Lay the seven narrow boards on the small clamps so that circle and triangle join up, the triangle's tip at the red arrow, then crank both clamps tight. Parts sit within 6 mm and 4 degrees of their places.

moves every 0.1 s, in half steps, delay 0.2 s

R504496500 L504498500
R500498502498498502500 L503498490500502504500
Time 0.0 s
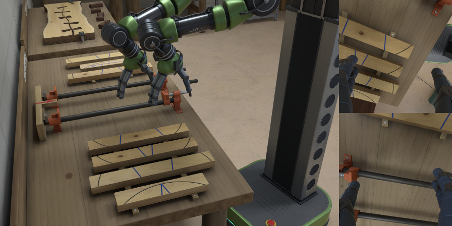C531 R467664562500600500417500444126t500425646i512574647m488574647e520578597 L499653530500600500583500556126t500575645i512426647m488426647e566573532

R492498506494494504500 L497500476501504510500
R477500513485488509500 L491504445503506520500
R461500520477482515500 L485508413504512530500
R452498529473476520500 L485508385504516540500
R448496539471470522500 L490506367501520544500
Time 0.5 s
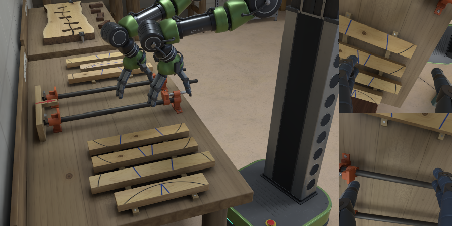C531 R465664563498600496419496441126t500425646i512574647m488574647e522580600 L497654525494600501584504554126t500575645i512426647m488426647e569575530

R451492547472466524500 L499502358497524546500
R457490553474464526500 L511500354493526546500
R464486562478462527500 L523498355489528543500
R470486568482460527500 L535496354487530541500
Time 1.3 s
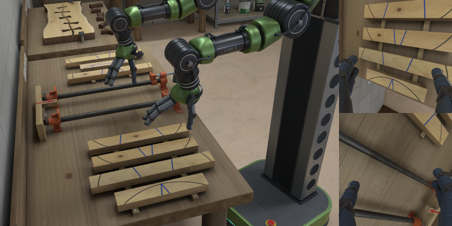C531 R451662578481592466451461422126t500425646i512574647m488574647e533593618 L499654482452588505585545528126t500575645i512426647m488426647e588587515

R514488597505454522500 L596494380473534520500
R522488602509454521500 L603494388473534516500
R530490604513454519500 L613498397471534512500
R538492606515454517500 L618498405471534508500
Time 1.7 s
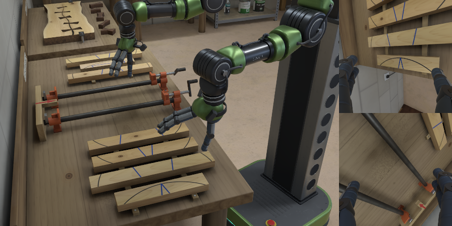C531 R451660593479589460477456413126t500425646i512574647m488574647e543599625 L512653462441581504581559506126t500575645i512426647m488426647e600592512

R545494609519456515500 L626502414470534502500
R551494611521456511500 L631502420470534498500
R557496612524456507500 L635504430472534494500
R563496612528458506500 L640506438473532490500
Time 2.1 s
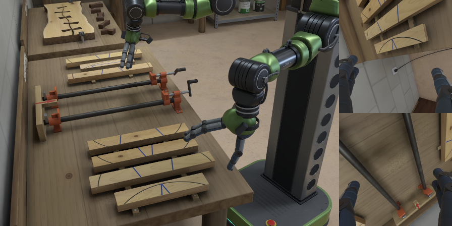C531 R456659609480590462503462408126t500425646i512574647m488574647e555602631 L530653447438579503577561482126t500575645i512426647m488426647e610596513

R569498612530458502500 L642508447475530486500
R573498611532460500500 L643508453475530484500
R577500609532460496500 L645508459477530481500
R582500607534462494500 L648508467477530479500
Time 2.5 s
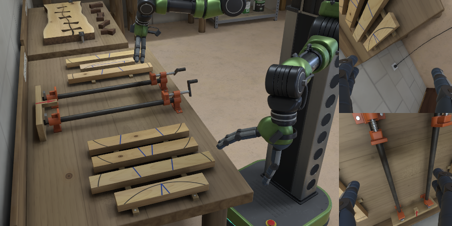C531 R466658627486595471526476406126t500425646i512574647m488574647e566604634 L551655437443582502575553460126t500575645i512426647m488426647e619599515

R584500603535464492500 L648508473479528477500
R586498599535466490500 L649510481482528475500
R577498587531470488500 L649510487484526471500
R562496568525476489500 L649508491486526469500
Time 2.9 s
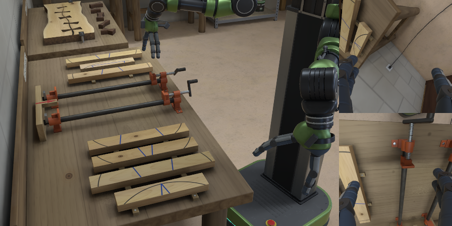C531 R479659644493599487544491411126t500425646i512574647m488574647e578605634 L574656432452588501572540443126t500575645i512426647m488426647e626601520

R541498545517484491500 L650506497488524467500
L650506503490524467500
R511500511 L648504509492524465500
L649504515492522463500
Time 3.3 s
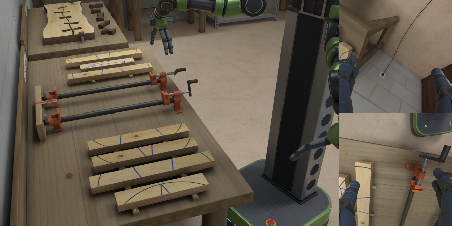C531 R488658654499600499555499416126t500425646i512574647m488574647e584604634 L598658430467594500568524430126t500575645i512426647m488426647e632603525

L647500521494522464500
L645500527496522464500
L627498526500518466500
L601498522500514472500
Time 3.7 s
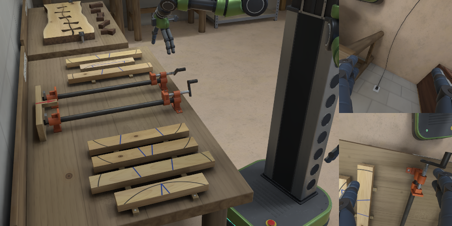C531 R489658655500600500556500417126t500425646i512574647m488574647e584604633 L621658432485599499562509422126t500575645i512426647m488426647e635604532

L567498516501508480500
hold
L516498505
L506498502500502498500
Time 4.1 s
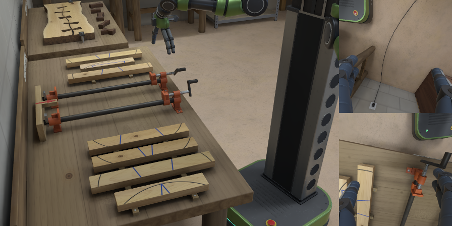C531 R489658655500600500556500417126t500425646i512574647m488574647e584604634 L637658435499600500556501417126t500575645i512426647m488426647e636605536

hold
hold
hold
hold
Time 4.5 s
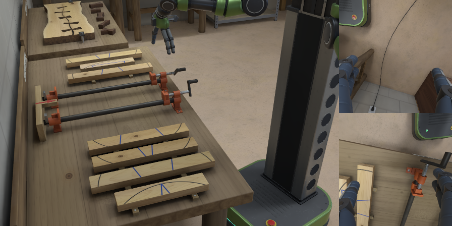C531 R489658655500600500556500417126t500425646i512574647m488574647e584604633 L638658435500600500555500417126t500575645i512426647m488426647e636605536

hold
R502498504 L502498504
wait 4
B502498499
B508494496
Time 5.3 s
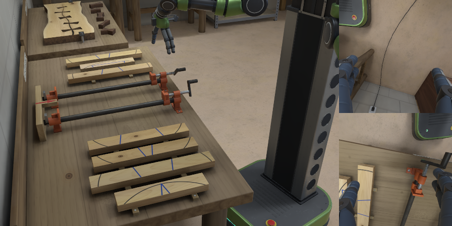C531 R489658655500600500556500417126t500425646i512574647m488574647e584604633 L638658436500600500555500417126t500575645i512426647m488426647e636605536

B516489492
R496504502500500500500 L496498502 B524483489
B532476485
B539471482
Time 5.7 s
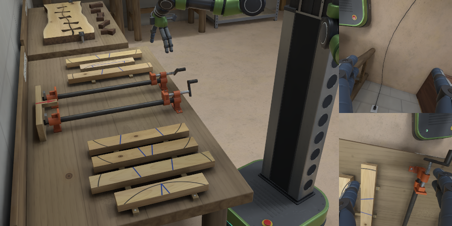C531 R484657658500600500554500416126t500425646i512574647m488574647e578604634 L629658436500600500554500416126t500575645i512426647m488426647e628605536

B544467479
B548464477
B551461475
B554459474
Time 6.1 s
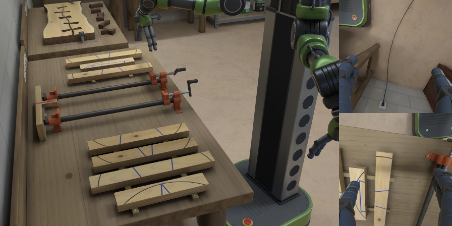C531 R464658668500600500549500413126t500425646i512574647m488574647e557604639 L595658437500600500548500412126t500575645i512426647m488426647e601605538

B555458473
B556458473
B555459474
B552460475
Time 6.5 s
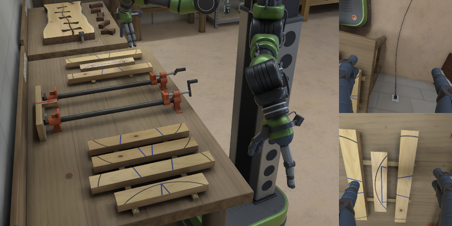C531 R441658682500600500542500409126t500425646i512574647m488574647e532604646 L553658442500600500541500409126t500575645i512426647m488426647e567605541

B549463476
B544467478
B539471481
B533475484
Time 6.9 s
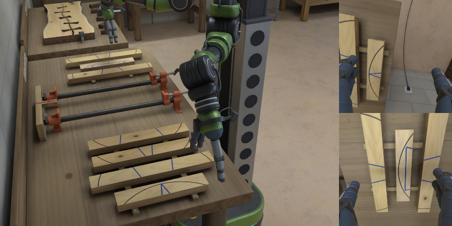C531 R420658697500600500535500406126t500425646i512574647m488574647e509604654 L515658449501600500535500406126t500575645i512426647m488426647e537605548

B526481488
B518487491
B510493495
hold
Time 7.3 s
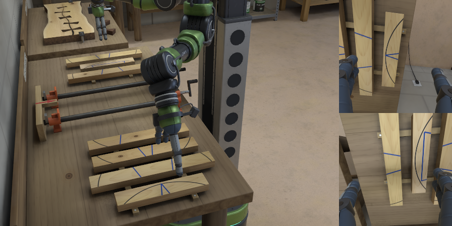C531 R409659706500600500531499405126t500425646i512574647m488574647e497604659 L495658455501600500531500405126t500575645i512426647m488426647e520605552

hold
hold
hold
hold
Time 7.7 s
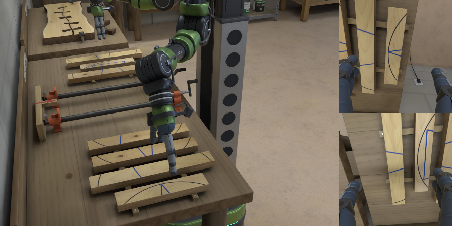C531 R410658706500600500531500405126t500425646i512574647m488574647e496604659 L494658455500600500531500405126t500575645i512426647m488426647e519605552

hold
hold
hold
hold
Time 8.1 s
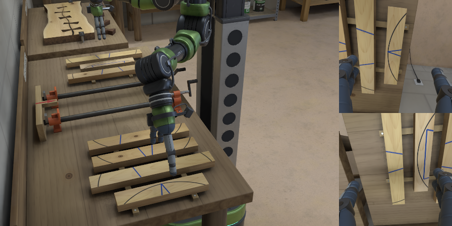C531 R409658706500600500531500405126t500425646i512574647m488574647e496604660 L493658455500600500531500405126t500575645i512426647m488426647e519605552

E501500
E517502
E545505
E577508
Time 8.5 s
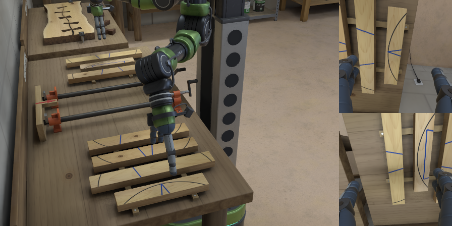C531 R409658706500600500531500405126t500425646i512574647m488574647e496604660 L494658455500600500531500405126t500575645i512426647m488426647e519605552

E598510
E599510
E578508
hold
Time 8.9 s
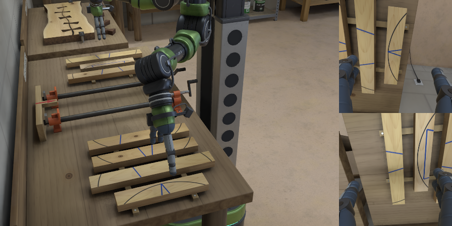C531 R409658706500600500531500405126t500425646i512574647m488574647e496604660 L494658455500600500531500405126t500575645i512426647m488426647e519605552

hold
hold
hold
hold
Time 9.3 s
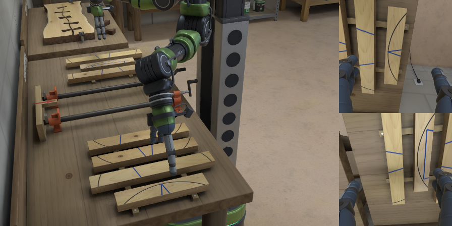C531 R409658706500600500531500405126t500425646i512574647m488574647e496604660 L494658455500600500531500405126t500575645i512426647m488426647e519605552

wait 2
L499512502t500492500i500508500m500508500
L494530504t500488500i500512500m500512500
L492560506500502500500t500488500i500512500m500512500
L492586506t500489500i500511500m500511500
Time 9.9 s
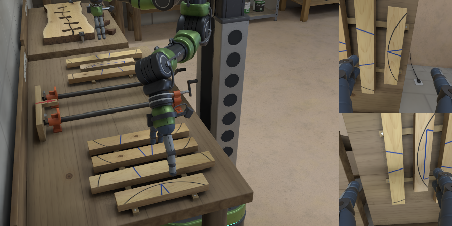C531 R409658706500600500531500405126t500425646i512574647m488574647e496604660 L493660455500600500531500405119t500569646i512433647m488433647e519605552

L494606504t500489500i500511500m500511500
L497614501t500489500i500511500m500511500
L499616502t500489500i500511500m500511500
L501610503t500494500i500503500m500503500
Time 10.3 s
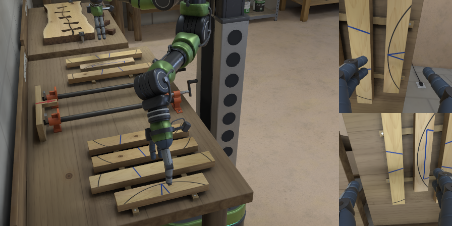C531 R409658706500600500531500405126t500425646i512574647m488574647e496604660 L492675455501600500530500405092t500555646i512446647m488446647e518604551

L501590503t500494500i500505500m500505500
L503566503t500498500
L501538503t500496500i500504500m500504500
Lt500495500i500503500m500503500
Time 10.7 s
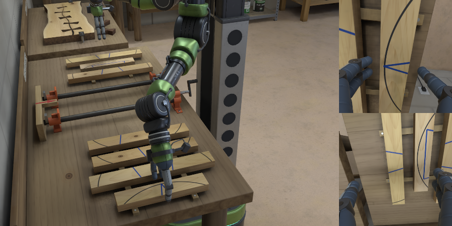C531 R409658706500600500531500405126t500425646i512574647m488574647e496604660 L492690455501600501530500405078t500548646i512453647m488453647e517604547

L501506503499500502500t500485498i500511499m500511499
Lt500497500i500503500m500503500
Lt500503500i500499500m500499500
Li500496500m500496500
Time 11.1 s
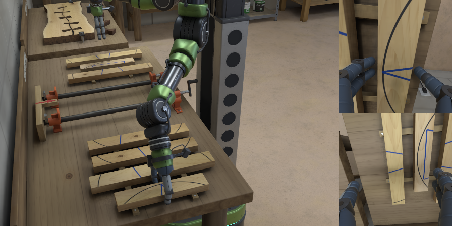C531 R409658706500600500531500405126t500425646i512574647m488574647e496604660 L492692455500600500530500405061t500538645i512460646m488460646e517604546

hold
Lt500494500i500506500m500506500
Lt500488500i500512500m500512500
L503500499i500512500m500512500
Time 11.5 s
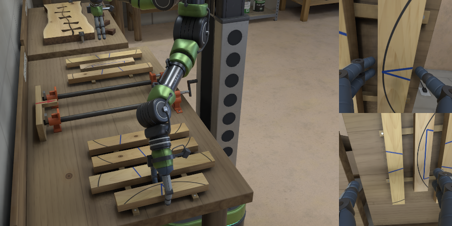C531 R409658706500600500531500405126t500425646i512574647m488574647e496604660 L492692455500600500530500405070t500544646i512457647m488457647e517604546

Lt500497500i500503500m500503500
L503494499t500491498i500507499m500507499
L502474501t500481495i500514497m500514497
L502454501t500476492i500519495m500519495
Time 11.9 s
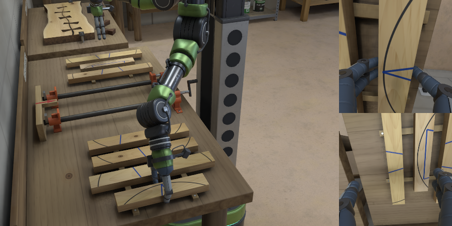C531 R409658706500600500531500405126t500425646i512574647m488574647e496604660 L492692455500600500530500405053t500535646i512465647m488465647e516604546

L502436501
L501430503t500476493i500522495m500522495
R501500503 L501446503
hold
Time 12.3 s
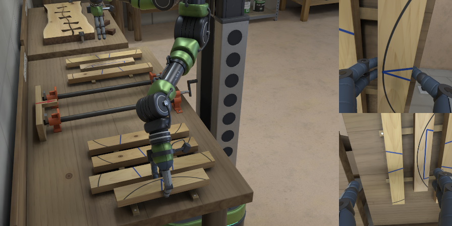C531 R409658706500600500531500405126t500425646i512574647m488574647e496604660 L492685455500600500530500405049t500532644i512466646m488466646e518604549

hold
hold
hold
L499494502
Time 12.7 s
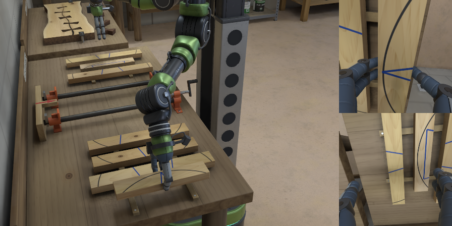C531 R409658706500600500531500405126t500425646i512574647m488574647e495604660 L492681455500600500530500405049t500532645i512466646m488466646e518604550

L498484508500498500500
L490470518502494501500
L472450541504484501500
L452434569509474503500
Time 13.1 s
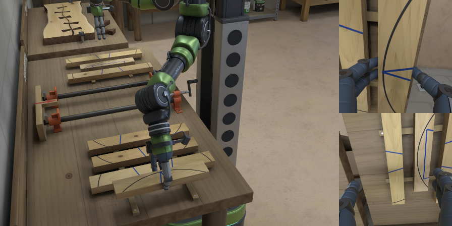C531 R409658706500600500531500405126t500425646i512574647m488574647e496604660 L491680456500600500531500405049t500532645i512466646m488466646e518604550

L436434593515466507500
L427442607518462510500
L423462614520460511500
L421478617521458513500
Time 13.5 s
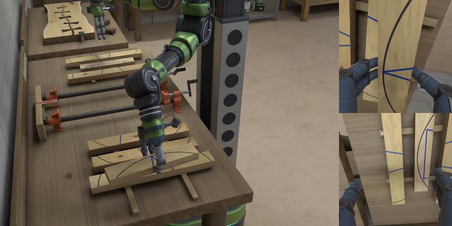C531 R409658706500600500531500405126t500425646i512574647m488574647e496604660 L482670468496600506545507411049t500532645i512466646m488466646e519605555

L421490619523458514500
L421496619522456516500
L421498619520456517500
L421500619519456519500
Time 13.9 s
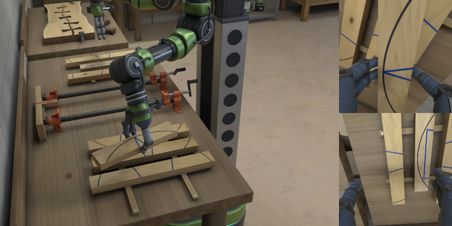C531 R409658706500600500531500405126t500425646i512574647m488574647e496604660 L470668486487598514563519425049t500532645i512467646m488467646e521605558

L421498617517456518500
L423498620517458518500
L423500620515458520500
L423500620513458519500
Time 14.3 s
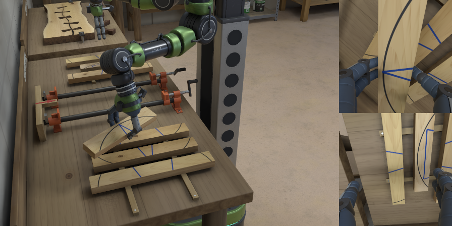C531 R409658706500600500531500405126t500425646i512574647m488574647e496604660 L457668504474595518576532443049t500533645i512467646m488467646e524605560

L421498619510456514500
L422498622508456509500
L420498621504456506500
L420500621501458503500
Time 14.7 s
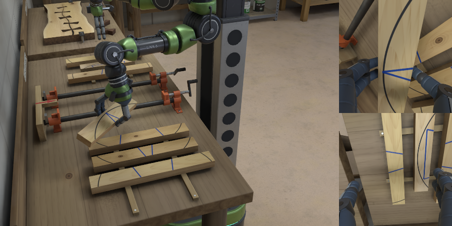C531 R409658706500600500531500405126t500425646i512574647m488574647e496604660 L444668523462591515584540464049t500533645i512467646m488467646e526605560

L420500621501458503500
L420498623502458501500
L420498623502456501500
L420498623502456501500
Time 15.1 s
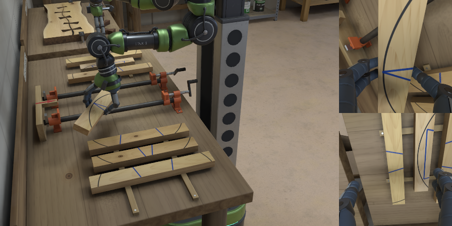C531 R409658706500600500531500405126t500425646i512574647m488574647e495604660 L431668541459591506589542484049t500533645i512467646m488467646e522605558

L420498623502456501500
L418498622502458501500t500477494i500520495m500520495
L418498621502458501500
L421500617503458497500
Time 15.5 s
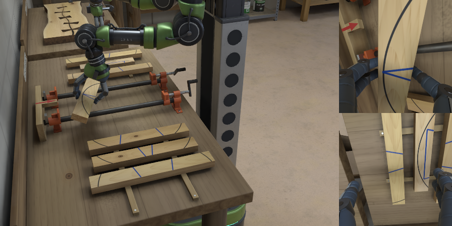C531 R409658706500600500531500405126t500425646i512574647m488574647e496604660 L418668559459591496591541505049t500533645i512467646m488467646e511604558

L431510601504464487500
L444522581508472475500
L462544551512482464500
L479560527514490456500
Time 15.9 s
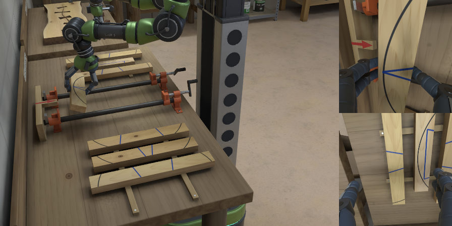C531 R409658706500600500531500405126t500425646i512574647m488574647e496604660 L406670576465593489590536524049t500533645i512467646m488467646e494601563

L491562510515496454500
L496552501515500454500
L501534498512500464500
L503518497509500473500
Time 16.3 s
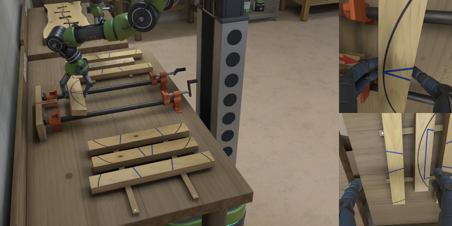C531 R409658706500600500531500405126t500425646i512574647m488574647e496604660 L403680579489599495595512530049t500533645i512467646m488467646e473591565

L507506498505500485500
hold
hold
hold
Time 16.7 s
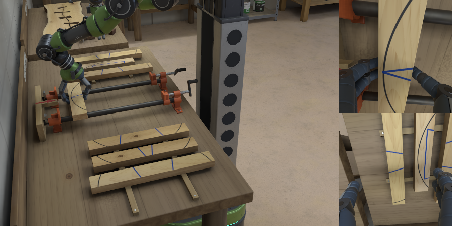C531 R409658706500600500531500405126t500425646i512574647m488574647e496604659 L403682579500600499595500530049t500533645i512467646m488467646e460582565

hold
hold
L503498499499500504500t500481495i500516496m500516496
L504496499496500511500t500493499i500506499m500506499
L508490501492500525500t500501500i500499500m500499500
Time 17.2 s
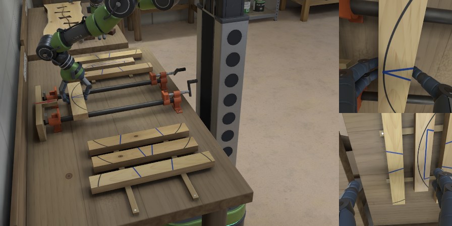C531 R409658706500600500531500405126t500425646i512574647m488574647e496604659 L404682579500600499595500530049t500533645i512467646m488467646e461582565

L510482501490500537500t500502500i500498500m500498500
L511480499489500541500t500503500i500497500m500497500
L505480497490500537500t500504500i500496500m500496500
L487486494t500505500i500496500m500496500
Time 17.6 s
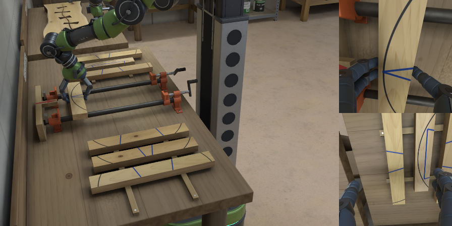C531 R409658706500600500531500405126t500425646i512574647m488574647e496604659 L404681579488599495595513530054t500535645i512464646m488464646e476593565

L468492487496500513500m500497500
L447498483
L437498479
L445498482t500500501
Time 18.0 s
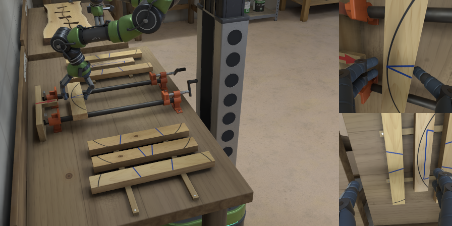C531 R409658706500600500531500405126t500425646i512574647m488574647e496604660 L401679578475596491592527529063t500541645i512461646m488461646e479595565

L461498485t500499501
L480498491
hold
Lt500498500
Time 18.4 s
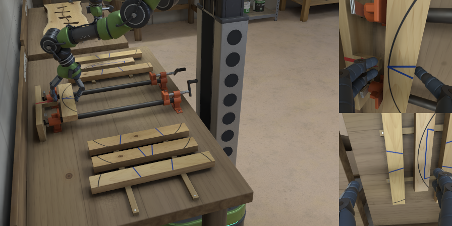C531 R409658706500600500531500405126t500425646i512574647m488574647e496604659 L393679576475596491592527529065t500542646i512460646m488461646e471590565

L501498498t500498500
hold
Lt500497500
hold
hold
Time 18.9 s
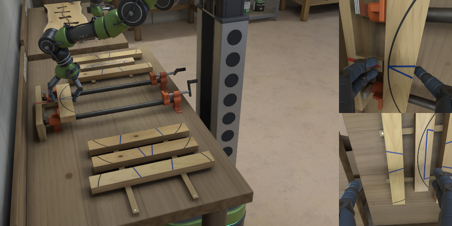C531 R409658706500600500531500405126t500425646i512574647m488574647e496604659 L392679575474596491592527529064t500542646i512460646m488461646e470589565

L501482498499500504500t500507500i500491500m500491500
L503464497498500508500t500518499i500483500m500482500
L511438491496504513500t500529498i500478500m500478500
L525422483496510518500t500524499i500478500m500478500
L547428465496522520500t500514500
